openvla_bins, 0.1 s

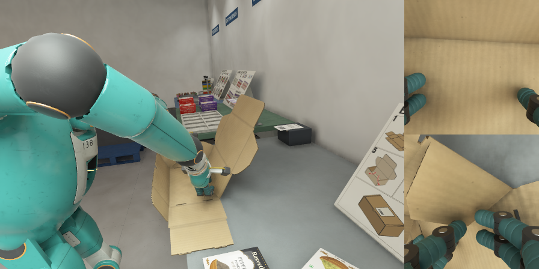R 19 153 710, 22 50 84, -9 87 -49, 8, tips 0 -14 146, 12 11 147, -12 12 147. L -34 137 851, 45 82 35, 15 31 -94, 93, tips 0 56 146, 12 -54 147, -12 -55 146. Base. Camera 1197, -9 -95 -29

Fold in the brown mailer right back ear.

124 129 113 131 121 125 18 128 128 128 128 128 128 128 128 128 128 128 128 128 128 128 158 128 128 128 128 128 128 128 128 128 128 128 128
